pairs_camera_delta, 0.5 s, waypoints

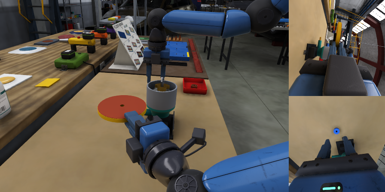R 45 -64 795, -1 90 44, 99 7 -13, 42. L -29 55 465, -44 -40 80, 1 -90 -44, 10. Base. Camera 416, 1 -90 -44

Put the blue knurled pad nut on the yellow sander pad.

R: position x=+0 y=+0 z=-1 rotation rx=+0.1 ry=-0.1 rz=+0.1 | L: position x=+54 y=-86 z=+43 rotation rx=+0.2 ry=+6.8 rz=+3.9 grip=-10 | base forward=+0 left=+0 turn_left=+0.0
